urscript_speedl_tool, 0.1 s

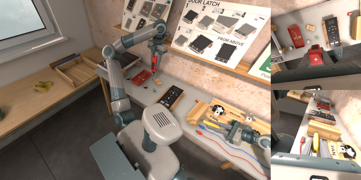R 492 740 390, -54 55 64, 70 -14 71, 31. L 141 522 745, 0 100 0, 68 0 -73, 42. Base. Camera 1654, 0 72 69, 100 0 0

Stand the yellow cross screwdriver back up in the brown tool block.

speedl(in_tool([0.086, 0.011, -0.012, 0.06, -0.61, -0.04]), a=5) # right
rq_move(213) # right
speedl(in_tool([0.000, 0.000, 0.000, 0.00, 0.00, 0.00]), a=5) # left
rq_move(192) # left
set_base([0.000, 0.000, 0.00])
